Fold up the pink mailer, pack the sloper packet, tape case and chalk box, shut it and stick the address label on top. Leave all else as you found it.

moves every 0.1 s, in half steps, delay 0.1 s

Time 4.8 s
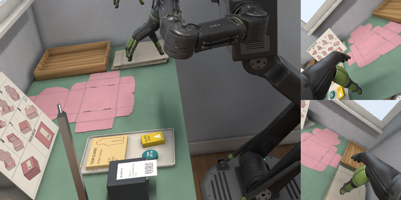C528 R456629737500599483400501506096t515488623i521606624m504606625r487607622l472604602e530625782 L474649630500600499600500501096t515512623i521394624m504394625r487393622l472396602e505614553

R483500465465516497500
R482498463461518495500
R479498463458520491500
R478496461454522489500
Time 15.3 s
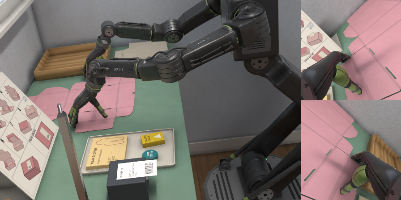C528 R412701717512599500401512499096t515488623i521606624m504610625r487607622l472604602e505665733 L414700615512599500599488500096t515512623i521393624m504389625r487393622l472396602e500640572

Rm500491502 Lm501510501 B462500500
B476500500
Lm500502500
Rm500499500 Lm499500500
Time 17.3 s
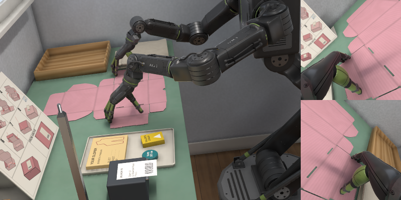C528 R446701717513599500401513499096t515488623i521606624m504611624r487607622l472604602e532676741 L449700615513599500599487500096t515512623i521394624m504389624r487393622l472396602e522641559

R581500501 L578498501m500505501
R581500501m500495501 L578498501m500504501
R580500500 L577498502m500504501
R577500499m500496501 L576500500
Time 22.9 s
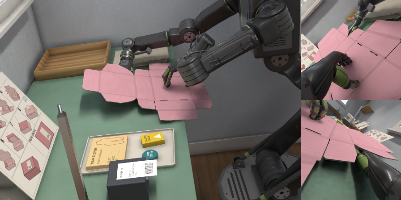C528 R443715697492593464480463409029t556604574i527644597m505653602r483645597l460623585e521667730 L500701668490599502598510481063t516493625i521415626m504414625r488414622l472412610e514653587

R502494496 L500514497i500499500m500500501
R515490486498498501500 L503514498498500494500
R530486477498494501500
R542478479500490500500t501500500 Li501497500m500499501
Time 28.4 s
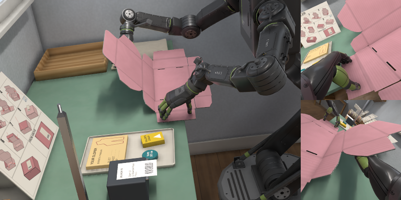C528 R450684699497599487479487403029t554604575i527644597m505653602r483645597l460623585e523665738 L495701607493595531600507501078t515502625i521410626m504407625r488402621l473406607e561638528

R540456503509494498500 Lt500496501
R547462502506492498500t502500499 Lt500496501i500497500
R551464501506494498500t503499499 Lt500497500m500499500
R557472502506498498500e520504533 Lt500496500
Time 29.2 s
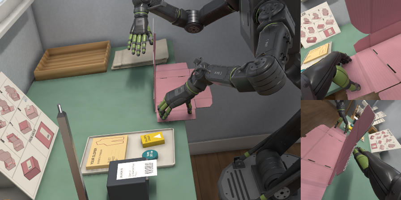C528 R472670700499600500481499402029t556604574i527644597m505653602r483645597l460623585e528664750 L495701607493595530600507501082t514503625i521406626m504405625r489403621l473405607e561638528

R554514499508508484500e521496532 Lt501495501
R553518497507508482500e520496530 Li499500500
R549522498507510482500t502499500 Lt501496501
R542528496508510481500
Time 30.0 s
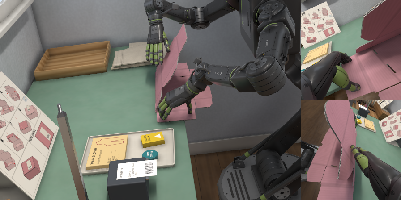C528 R492680700526596510469518407029t556604574i527644597m505653602r483645597l460623585e536664760 L495701607493595531600507501082t514503624i521407626m504405625r489403621l473405607e561638528

R511522494507512480500 Lt501496501i500499500
R507520492507512480500 Li500498500
R510520493508514481500t500500501 Lt501497501
R517522490513518480500e494492499
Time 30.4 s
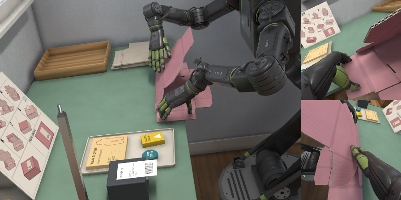C528 R495685698541590512464528411029t557604574i527644597m505653602r483645597l460623585e535664759 L495701607493595531600507501082t514503624i521406626m504405625r489403621l473405607e561638528

R523524487516518485500e498486507 Lt501498501
R524522492516510495500t498501500 Lt501497500m500499500
R524522495515502504500t496502500 Lt501495501i500501500m500500501
R523524497512498506500m499499501 Lt501491501i500503500m500501500
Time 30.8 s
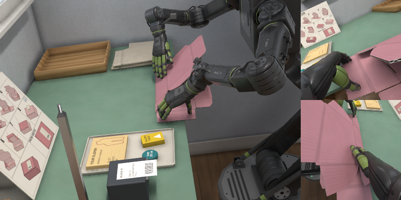C528 R499689696548586515457539419031t556604575i527645594m505655600r483645597l460623585e535663760 L495701607494595531600506501083t515503624i521406626m504405625r488403622l472404607e561638528

R520524497510498503500t498501500 Lt500499500i500498499m500499500
R516520498t502499500i501496505 Lm500499500
Rt502500500i502494507 Lt501500500i500497500
Rm501497504
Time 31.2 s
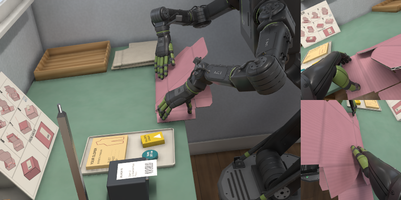C528 R501691696543589516453537420033t555604575i525647592m503656598r483645597l460623585e537663761 L495701607494595531600506501083t514503624i521405625m504404625r488404622l472404607e561638528

Ri503494507
Ri503494507m502497505
R508514501i503493507m502496506
Ri503493508m502495506e490496487 Le500502503
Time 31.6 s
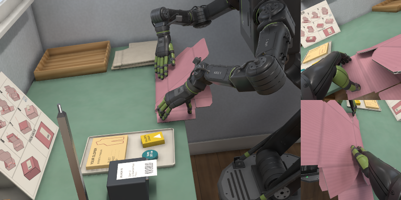C528 R501691696543589515453537420032t555604574i526646593m504656599r483645597l460623585e537664762 L495701607494595531600506501084t515503624i521404626m504404625r488404622l472404607e561638528

R510514500i503494507m502496505e493492488 L504514502e498498504
R510516500i503493508m502496505e496488488 Le496496505
Ri503493508e498486487 L504514502t501498501e496494505
Re499482488 Le495492506
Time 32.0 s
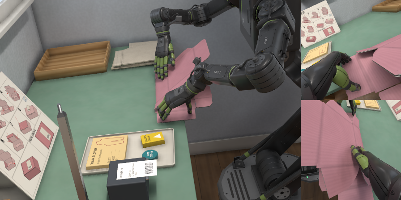C528 R501691696543589515452537420032t555604574i527645594m504656599r483645597l460623585e538662762 L495701607494595531600506501084t515503624i521404626m504404625r488404622l472404607e560636529

Ri502493509m501495506e500478487 Le495490506
Ri502492509e500476487 Lt501498500e496488508
Ri502491510m501494506e501474484 Le494488509
Re501474484 Lt501497500e494488509
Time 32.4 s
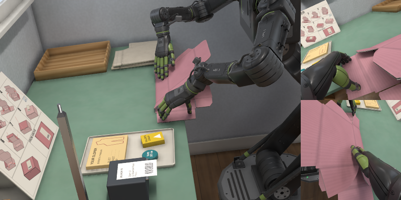C528 R501691695544589515453537420031t555604574i527644596m505655601r483645597l460623585e540657761 L494701607494595531600506501084t515503624i521404626m504404625r488404622l472404607e559632530

Rm501496504e501474484 L507514502e496488511
R510514503510494493500i500493507m500495504e499474486 Le496488511
Re499474486 Le496492511
Ri499494506e499476486 Le498494511
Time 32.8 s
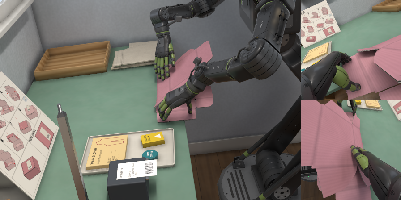C528 R501691695544588516453538420028t555604574i529642598m505653602r483645597l460623585e542650761 L495701607494595531600506501084t516503624i521404626m504404625r488403622l472404607e558627531

R511512504m500497504e499478486 Le498496511
Rm500497503e499482486 Lt500497501e498498511
Ri499495505m500497504e498486487 Le500500510
R510512503m500496505e496488488 L505512504t499497501e500502507
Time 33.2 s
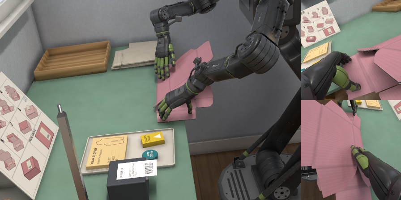C528 R501691695544588517454538420029t555604574i528643598m505653602r483645597l460623585e543645760 L494701607494595531600506501084t516503624i521404626m504404625r488403622l472404607e557623533

Ri498495505m500496505e494492489 Le502506506
Rm500495506 Lt499497500
Rm500496505 L505512504500500503500t499497500
hold
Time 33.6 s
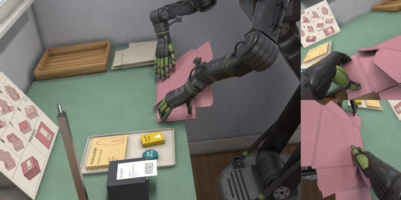C528 R501691695544588517454538420028t555604574i528642598m504653602r483645597l460623585e544643759 L495701607494595531600506501083t515502624i521404626m504404625r488403622l472404607e557621534

Ri498496504
Rm500496504
Rm500497503
R510500503503498490500
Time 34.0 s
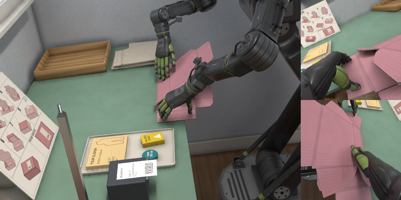C528 R501691695544588517454538420029t555604574i527642598m504653602r483645597l460623585e544643759 L495701607494595531600506501083t516502624i521404626m504404625r488403622l472404607e557621534

R507484500494504485500m501496504
R498474501488500491500i499497503 Lt499498501
R489470508486488505500i499499502m502498501
R484472512489482516500i501500501m501502498 Lr498501500
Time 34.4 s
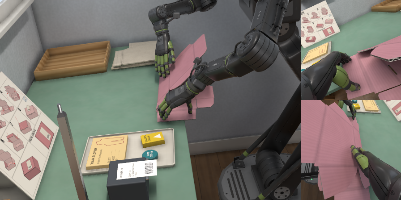C528 R501688695547587510455534417026t555604574i525640600m504650606r483645597l460623585e544643760 L495701607494595531600506501083t514502624i521404626m504404625r489403621l472404607e557622534

R487476510493482520500i501501500m500504496
R492476506493484520500i501499502
R493478508494486519500t499500500i501502498 Lt500497500
R489476508494488519500t501500500i501502497
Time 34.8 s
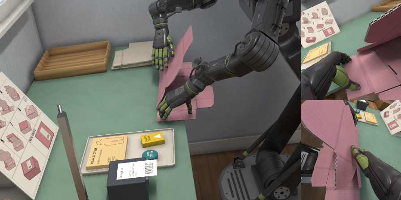C528 R498683697533594510462522410027t555604574i526640601m505653602r483645597l460623585e546640763 L495701607493595531600507501083t514502625i521404626m504405625r488404621l472404607e557622534

R478470507493488520500 Lm500499500r498501501
R472466506492488519500i501502497 Lt501497500
R469466506492488519500
R464470505492488519500i500503496
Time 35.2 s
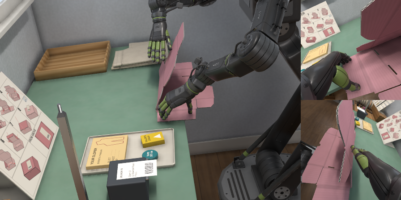C528 R493677699518598507468512406028t556604574i527641601m505653602r483645597l460623585e546638765 L495701607493595531600507501084t514503624i521404626m504404625r488403622l472404607e557622534

R454474505492490519500
R448476504493490518500
R448480504493490518500 Lr498501500
R447488503492492513500
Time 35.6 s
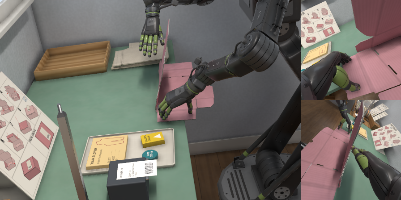C528 R482671700504600502475503403028t556604574i526641600m505653602r483645597l460623585e544637765 L495701607493595531600507501084t514503624i521404626m504404625r488403622l472404607e557622534

R442502503493496508500
R438512501492498503500 Lt502497501r497501501
R438516501494498502500
R454516525495502504500 L503498500498502501500
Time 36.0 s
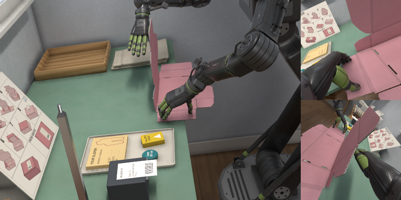C528 R469673700500600496478496403028t556604574i526641600m505653602r483645597l460623585e538637759 L495701607494595531600507501084t514503624i521404626m504404625r487404622l472404607e557622534

R481516567497510502500 L503470498497512502500
R502516599497516502500 L503454508494522505500r500501500
R511516607497516502500 L507462522488528504500t499501500r502500499
R512518609497516502500 L510478533485532504500t499502500
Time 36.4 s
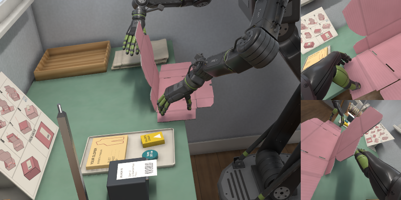C528 R465676715498600493471493405028t556604574i526641600m505653602r483645597l460623585e540637761 L495696608496596527599507489081t516500625i521404626m504404625r485404622l472404607e558618532

R508518610496518501500 L507484535484532505500
R515518596496516501500 L505486534484532505500r501499500
R531516574497512502500 L507486532484532505500
R558516547497506502500 L510486530484530505500
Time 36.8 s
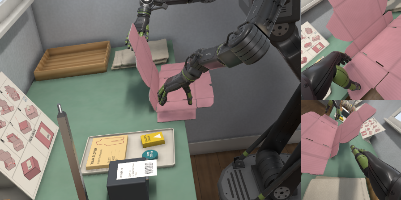C528 R467681736496599490460490409028t556604574i526641600m505653602r483645597l460623585e549636769 L497693615498599516593507464083t515502625i521404626m504404625r487404621l472404607e552615534

R586516518497502502500e583486547 L511484532484530505500e459480519
R604516499496500501500 L508486534485532504500e457480523
R610516492496498501500 L504490535486532505500e461486522
R608516491496498501500 L501496534487532510500e464494525
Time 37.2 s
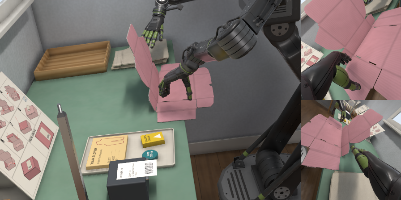C528 R486684740494599488458486410028t556604574i526641600m505653602r483645597l460623585e566633779 L498690622497600504582505443083t515502625i521404626m504404625r488403621l472404607e544612538

R606518490494498502500 L497500535490532513500
R598516491494498502500 L495504534493530510500
R585514493e545436523 L496504528494524509500
R574510494497498500500e529438518 L497502522494520509500
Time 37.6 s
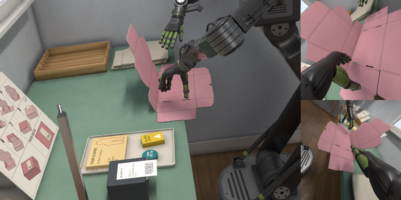C528 R507688738492598484460482410028t556604574i526641600m505653602r483645597l460623585e584621787 L497691629490599498566506425083t515502625i521404626m504404625r488403621l472404607e537611543

R568510494497498500500e528452511 L497502522496520508500
R567510492497498500500e543486500 L497502522496520508500
R568510494497498500500e566516490 L498502521496520508500
R571514491496498501500e571524484 L500502523496520508500
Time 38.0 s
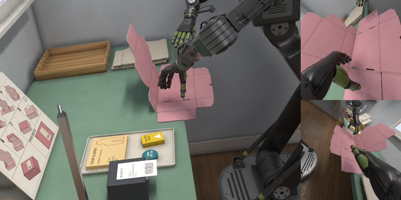C528 R521691737492598482461480410028t556604574i526641600m505653602r483645597l460623585e592612789 L496691634483598496554506416083t515502625i521404626m504404625r488403621l472404607e532611547

R574524472496498501500 L498502527494524512500
R574538452496496501500 L494504532492530513500
R575546440496494501500 L494506535492532513500
R576544438496494501500 L494504535492532513500
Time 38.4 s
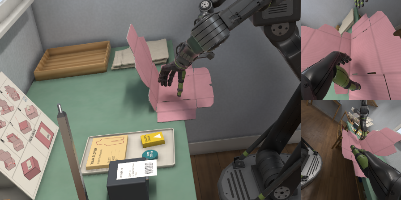C528 R536697730491597479463477410028t556604574i526641600m505653602r483645597l460623585e606617785 L494692640474596496536506407083t515502625i521404626m504404625r488403621l472404607e527610552

R579544438494494502500e539524478 L495504536492532513500
R574546439494494502500e538530474 L495504536492532513500
R557554439494498502500e535546466 L497504535492532513500
R539564438494502502500 L496510531494530512500
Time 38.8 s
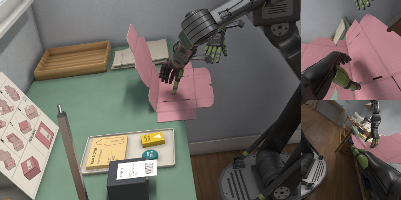C528 R552708717491596475467473409028t556604574i526641600m505653602r483645597l460623585e614623780 L493694649464593497512502401083t515502625i521404626m504404625r488403621l472404607e521608561

R521576439492504503500 L497538520496520508500
R503576438492504503500 L499560506
R465550437496504501500 L503546498
R435518444498504501500 L502516496
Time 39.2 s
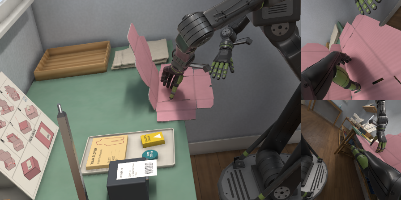C528 R554724704488595470465468412028t556604574i526641600m505653602r483645597l461624584e619639769 L492702653459591500500500400083t515502625i519404625m504404625r488403621l472404607e518612567

R444502469l498499501
R472498489 Li503500500
Lt500500499i504500500
hold
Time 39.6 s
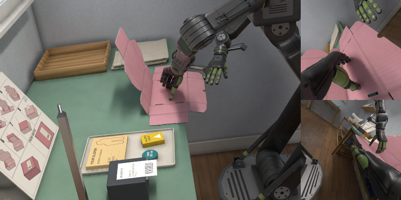C528 R546725698486594469465466413028t556604574i526641600m505653602r483645597l464623586e613647765 L491702652458591501501501400083t515503625i517405625m504404625r488403621l472404607e519614566

Rl495500499 L505506496i505499500
Rl494500499 L489490488498504497500i506499500
L473474481498506497500i506499500
Rl495499501 L468480484497504500500i506501501
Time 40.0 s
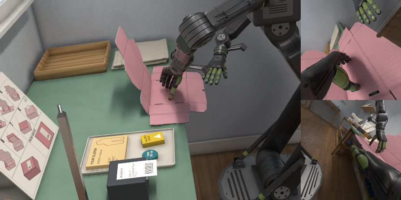C528 R546725697486594469465466413028t556604574i526641600m505653602r483645597l460623584e613647765 L490700651459591501499501400084t515502624i521403625m504404625r488403621l472404607e518612566

R497498500 L478498494i501501500
R485498486500504497500 L490516500i498501500
R471494475502504499500 L499524498
R473470475503502498500l500499501 L503520498i498499500
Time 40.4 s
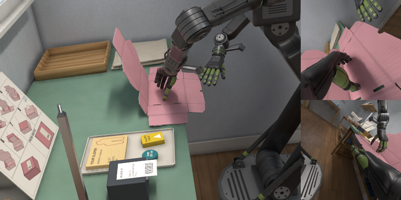C528 R543724696487594469463467413028t556604574i526641600m505653602r483645597l458624584e612648765 L485701650459591501498500400083t515502624i521405625m504404625r488403621l472404607e517608568

R482444486505498496500
R482432499506492495500l499500499 Li502498501
R478434507509486496500 Lt501500501i503500501
R468436511514484495500l501501499
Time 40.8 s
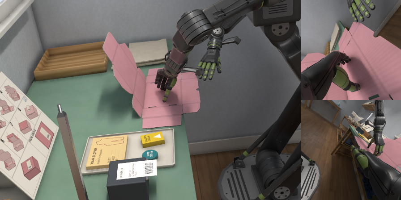C528 R539713694489596473466470411028t556604574i526641600m505653602r483645597l458622586e606645770 L485702650459591502498501400084t514502624i517404625m504404625r488403621l472404607e517610568

R458438514518482494500
R451442515521482492500l502501500 Li504500500
R450448513524486492500l501500500
R449454509531490494500 Li505500500
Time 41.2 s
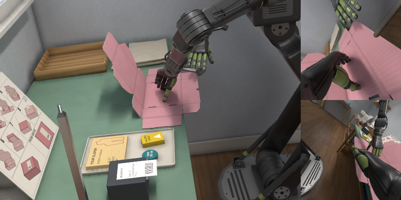C528 R530701698496599485476485404028t556604574i526641600m505653602r483645597l460623585e593643775 L485702650459591502498501400084t515502625i518404625m504404625r488403621l472404607e517610568

R449460506536494495500
R451468505538496497500 Li506500500
R454472502538496497500 L505510496
R460478500538496497500 Li506500500
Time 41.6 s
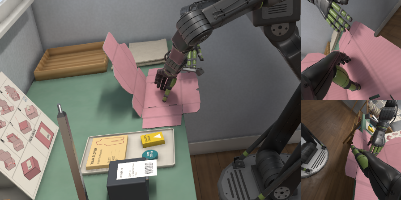C528 R519694700500599511481511403028t556604574i526641600m505653602r483645597l460623585e577646771 L485702650459591502498501400084t515503625i519404625m504404625r488403621l472404607e517610568

R468482497536498498500 Lt501499500i507500501
R469488496536498498500
R470494493532498496500
R478508494522500496500
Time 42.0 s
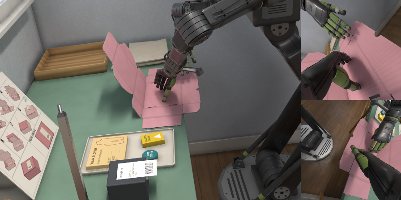C528 R512690701502593538483537409028t556604574i526641600m505653602r483645597l460623585e560650763 L484701650459591502499502400084t516502625i521404626m504404625r488403621l472404607e517610568

R488518497513500498500 Lt500500499i506501500
R494514499
Lt499500500
R502500499
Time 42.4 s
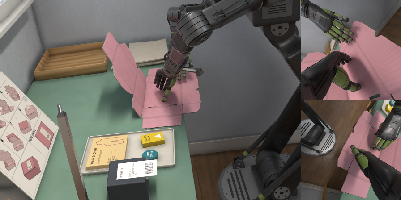C528 R509693700504589546483545412028t556604574i526641600m505653602r483645597l460623585e554652757 L484702650459591502499502400084t516502624i521404625m504404625r488403621l472404607e517610567

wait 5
Li506502500
hold
hold
hold
Li505502501
R506496501498500501500
R527480502487500502500
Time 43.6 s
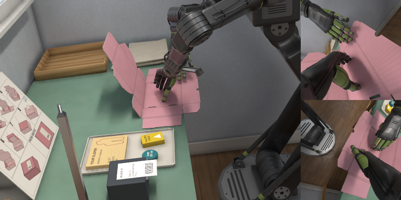C528 R509693700503589545483545412028t556604574i526641600m505653602r483645597l460623585e554652757 L484702650459591502499502400084t515502624i521404625m504404625r488403621l472404607e518610567

R549468505475500504500 Li505502501
R556482508468500507500
R554506509463500508500 Li505503501
R553516527463500508500
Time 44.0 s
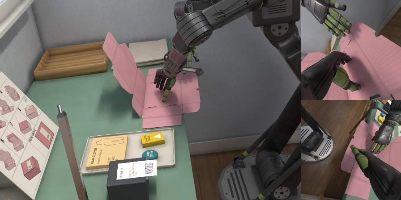C528 R517689700500595531482530406028t556604574i526641600m505653602r483645597l460623585e564649766 L484701650459591502499502400084t515502624i521404625m504404625r488403621l472404607e518610567

R554514552464500509500e606420578
R554508567469504506500
R552504571474508499500
R540492565485510494500
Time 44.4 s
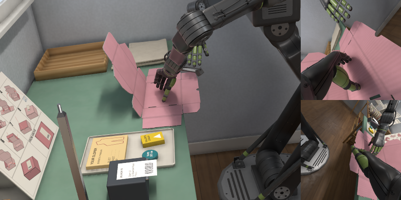C528 R528692709495600505481504402028t556604574i526641600m505653602r483645597l460623585e586633782 L484701650459591503499502400084t515502624i521404626m504404625r488403621l472404607e518610567

R525480553502514489500
R517472542511514484500
R519472538512514483500
R515478526510510487500e437386503 Li505501501
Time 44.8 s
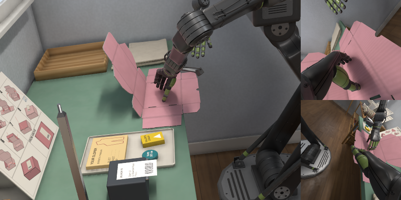C528 R534689721502600502472503404028t556604574i526641600m505653602r483645597l460623585e585607790 L484701650459591502499502400083t515502624i521405626m504404625r488403621l472404607e517610567

R507488512e470448497
Re494490499
Li505501500
hold
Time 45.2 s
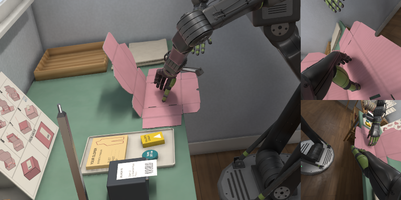C528 R536686725508599506468509406028t556604574i526641600m505653602r483645597l460623585e577591791 L484701650459591503499502400084t515502624i521404626m504404625r488403621l472404607e518610567

R502500499
R511514484495502504500 L509498496
R528540464487506510500 L508478497i505501500
R540556450481510512500 L487470490
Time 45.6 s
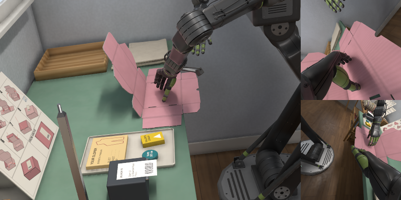C528 R537688724507600505467507406028t556604574i526641600m505653602r483645597l460623585e579594791 L485701650459591502498502400084t515502624i523404626m504404625r488403621l472404607e517610567

R543560445480510513500 L457478477i497500500
R542562443480510513500 L456508475i496499500
R539562443481510514500 L479536486i496499500
R536562445481510514500 L498540494
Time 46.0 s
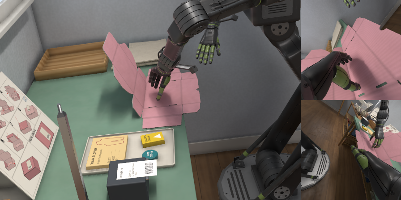C528 R545701713498599490461490409028t556604574i526641600m505653602r483645597l460623585e595615788 L478698647459591501498500400083t515502624i523405626m504404625r488403621l472404607e515603569

R532564446480510513500
R517570450483508510500e521570464
R501574454486508508500e544586442 Lt501500500
R494576452488508507500e566596415
